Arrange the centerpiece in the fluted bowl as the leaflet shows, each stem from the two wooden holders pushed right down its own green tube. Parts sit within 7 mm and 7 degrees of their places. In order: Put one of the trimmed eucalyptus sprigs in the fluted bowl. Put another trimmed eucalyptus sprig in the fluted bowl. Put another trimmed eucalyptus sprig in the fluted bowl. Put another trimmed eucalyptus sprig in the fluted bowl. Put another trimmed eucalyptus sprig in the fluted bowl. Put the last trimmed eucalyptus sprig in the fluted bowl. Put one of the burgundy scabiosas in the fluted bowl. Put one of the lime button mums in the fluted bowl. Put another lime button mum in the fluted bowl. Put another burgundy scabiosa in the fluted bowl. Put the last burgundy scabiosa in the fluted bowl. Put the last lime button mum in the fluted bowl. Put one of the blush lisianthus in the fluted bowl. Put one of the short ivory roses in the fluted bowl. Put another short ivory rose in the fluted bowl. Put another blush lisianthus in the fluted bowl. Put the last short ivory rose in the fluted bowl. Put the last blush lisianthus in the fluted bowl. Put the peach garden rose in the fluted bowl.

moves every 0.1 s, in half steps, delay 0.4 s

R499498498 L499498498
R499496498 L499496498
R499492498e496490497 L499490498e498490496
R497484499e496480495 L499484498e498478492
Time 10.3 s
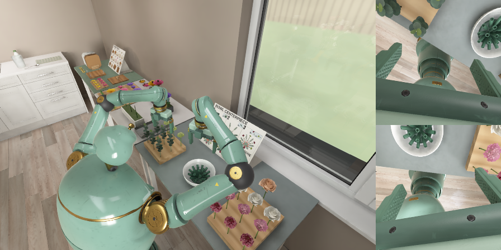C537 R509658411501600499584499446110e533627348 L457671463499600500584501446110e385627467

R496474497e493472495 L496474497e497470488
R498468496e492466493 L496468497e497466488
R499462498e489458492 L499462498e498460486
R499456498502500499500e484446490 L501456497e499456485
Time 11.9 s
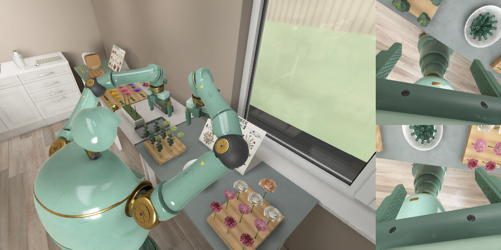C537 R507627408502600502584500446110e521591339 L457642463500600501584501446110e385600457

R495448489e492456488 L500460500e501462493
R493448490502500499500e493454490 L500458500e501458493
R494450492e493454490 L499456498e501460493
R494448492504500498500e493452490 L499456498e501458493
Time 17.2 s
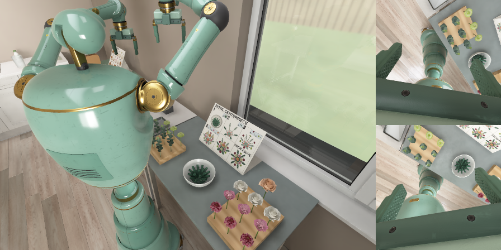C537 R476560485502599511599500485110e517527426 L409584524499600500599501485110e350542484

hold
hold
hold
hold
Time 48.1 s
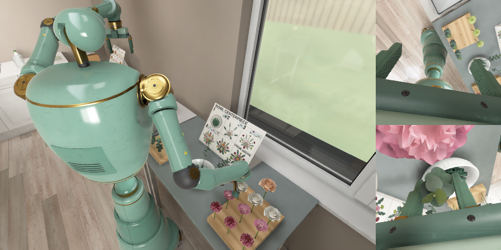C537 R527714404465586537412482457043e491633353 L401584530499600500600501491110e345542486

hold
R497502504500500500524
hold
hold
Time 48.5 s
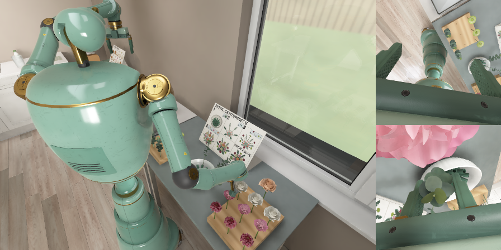C537 R526717406465586537411483457042e490635355 L401584530499600500600501491110e345542486

hold
R502496495
R508488485
R518476478
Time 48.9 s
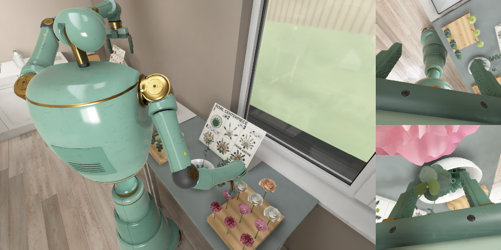C537 R525717407465586537412483457066e490635355 L401584530499600500600501491110e345542486

R521462483
R517450490501500502500e512476483
R516436488e509468478
R516426482e503468474
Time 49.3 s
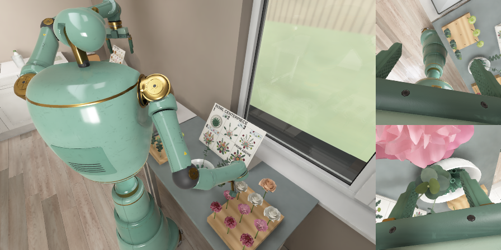C537 R526716405465586537411483457066e490635354 L401584530499600500600501491110e345542486

R516428473e490478478
R511442468500500500500e482492486
R507466477e488498494
R502488490
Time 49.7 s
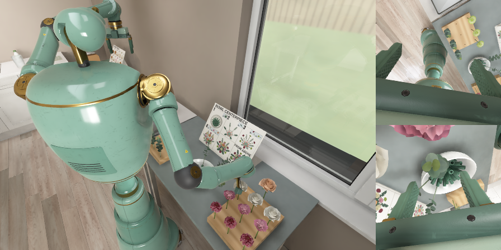C537 R531704402465586537411482457066e492629350 L401584530499600500600501491110e345542486

hold
hold
B500502499
B499507495
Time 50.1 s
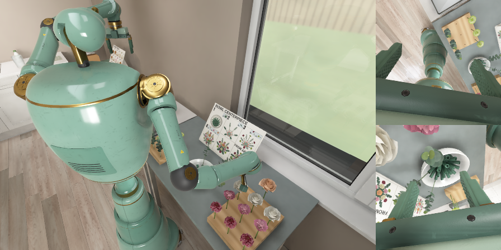C537 R533694397465586537411483457066e490626346 L401584530499600500600501491110e345542486

B498513490
B497520485
B496528480
B496534475
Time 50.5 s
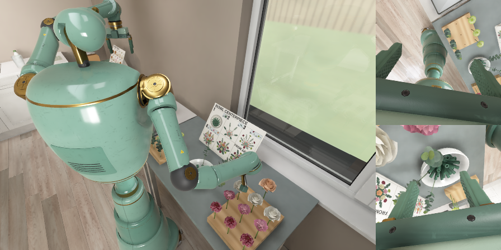C537 R532694396465586537411482457066e489626346 L401584530499600500600501491110e345542486

B495539471
B495542468
B494546466
B494549464
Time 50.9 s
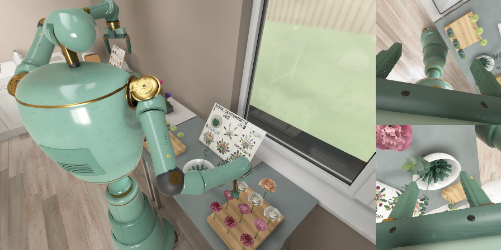C537 R524694391466586539410482461066e478626343 L398584530499600500599501487110e340542489

B494550463
B494551463
B494549464
B494546466
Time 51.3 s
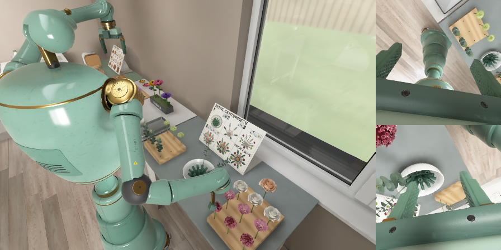C537 R503694380470586542406482470066e454626336 L392584530499600500597501477110e329542494

B494543468
B495539471
B496533475
B496527480
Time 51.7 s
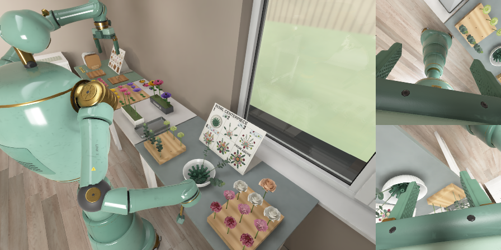C537 R475693368476586545403482481066e424626331 L382584531499600500594501466110e318542502

B497520485
B498513491
hold
hold
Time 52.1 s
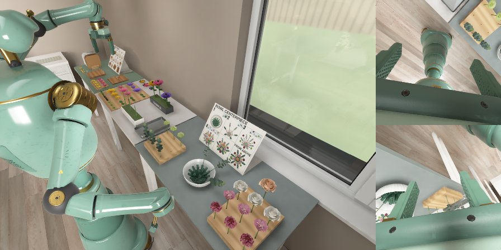C537 R455693362480586547402483489066e400626330 L376584533499600500591501458110e310542509

hold
hold
hold
hold
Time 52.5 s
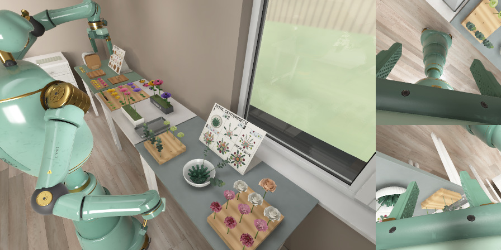C537 R450693361481586547402483492066e392626330 L374584533499600500590501456110e307542512

hold
hold
R502496519499494498500e498512510
R502490541499486494500e500524518
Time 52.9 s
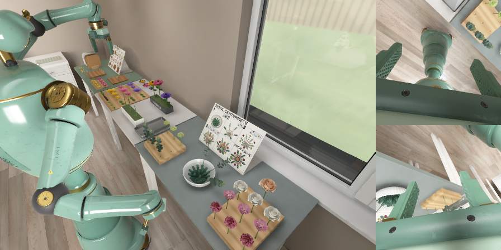C537 R450694361480586547402482491066e392626330 L375584533499600500590501456110e307542512

R502492565498478490500e507526519
R502496583497472488500e518524518
R503496590496468487500e526522518
R505494589496466487500e534522519
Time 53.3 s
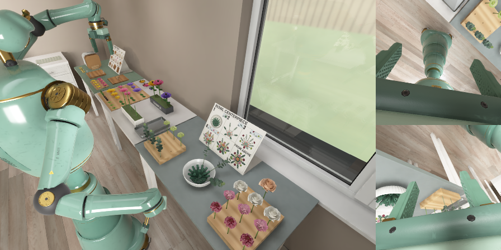C537 R451693364480586546402484488066e392627330 L375584533499600501590501456110e307542512

R503492585496466487500e538520519
R502492583496466487500e541518520
R500492580496466487500e542516524
R499490578498464486500e546516527
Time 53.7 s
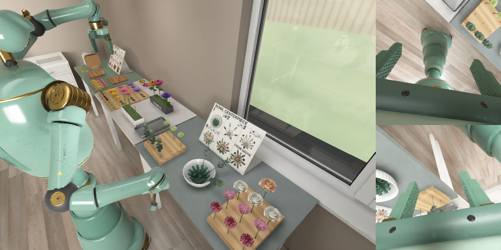C537 R451692381479590539406492468066e395632334 L375584533499600500590501456110e307542512

R501490577498464486500e550514527
R500490575495466485504e554512530
R500488573495466485500e556510533
R499486572496466487503e556508538
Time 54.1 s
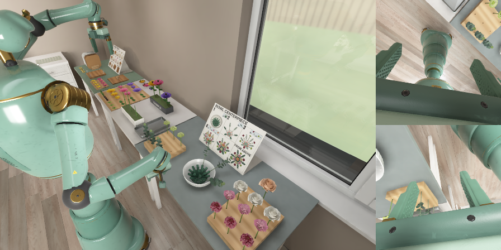C537 R452691399479593530417499445066e404636339 L375584533499600501590501456110e307542512

R497486572497466488500
R497486572496466487500
R496486571498466486500
R497484572498466486504e550506558
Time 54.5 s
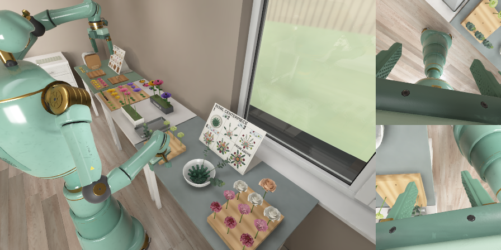C537 R452689415482596522434505425073e416639346 L375584533499600500590501456110e307542512

R495484573497464488500e550508567
R494484571497464488500e544504570
R493486574496466487500e539504572
R492486577496466487500e532506580
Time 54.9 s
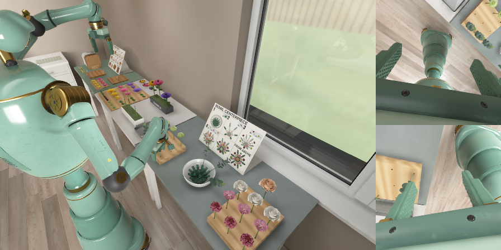C537 R452686431487598515457508410077e429639355 L375584533499600501590501456110e307542512

R489488579496466487500e520510584
R486494578498466487500e508512582
R483510572498466487500e492520577
R481530567496466487500
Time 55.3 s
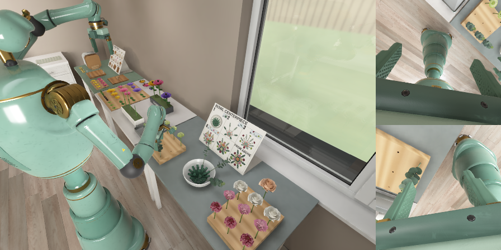C537 R451683445493599509479507403077e439640371 L375584533499600501590501456110e307542512

R484556550496466487500
R489574532497466488500
R492582515497468488500
R495580504499474489500
